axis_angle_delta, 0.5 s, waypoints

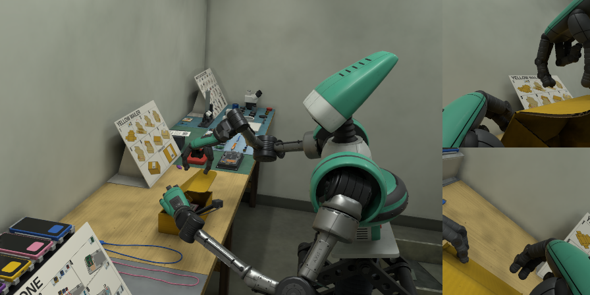R 540 -19 995, 12 0 -99, 99 0 12, 50, tips 15 14 124, 24 79 125, 6 79 126, -10 40 66, -21 39 60. L 569 72 916, 20 -83 -52, -67 27 -70, 27, tips 15 -25 124, 24 -69 126, 6 -67 125, -10 -41 64, -22 -39 58. Base. Camera 205 1251 1540, 18 -92 -33, -97 -21 6

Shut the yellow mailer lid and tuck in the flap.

right position: -0.2 1.5 -0.8; rotation: -0.13 0.99 -0.08 1.2; gripper: 5.0; thumb: 0.0 0.0 0.0; index: 0.0 0.0 0.0; middle: 0.0 0.0 0.0; ring: 0.0 0.0 0.0; little: -0.1 0.0 0.0
left position: 0.0 -0.1 -0.1; rotation: 0.26 0.69 -0.68 0.1; gripper: 2.4; thumb: 0.0 -0.2 0.0; index: 0.0 0.4 -0.1; middle: 0.0 0.0 0.0; ring: 0.0 0.0 -0.1; little: 0.0 0.0 0.0
base: 0.0 0.0 0.0
